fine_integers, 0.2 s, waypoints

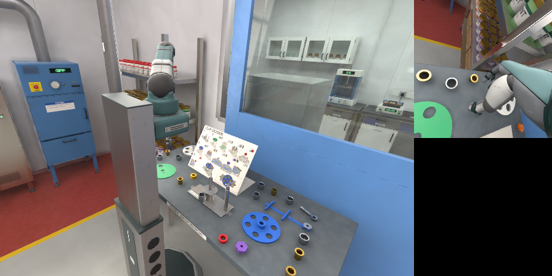R 308 341 136, -14 -22 -97, 57 78 -26, 42, tips 15 8 124, 15 86 125, 7 43 74. Base. Camera -393 -727 729, 65 64 -40, 71 -70 5
30808,34096,13611,-9474,-28948,3904,4156,1538,783,12425,1527,8555,12514,663,4323,7391,0,0,0

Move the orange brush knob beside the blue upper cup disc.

33325,32442,14911,-10712,-28146,4202,4171,1532,792,12425,1532,8619,12502,665,4324,7402,15,0,-1
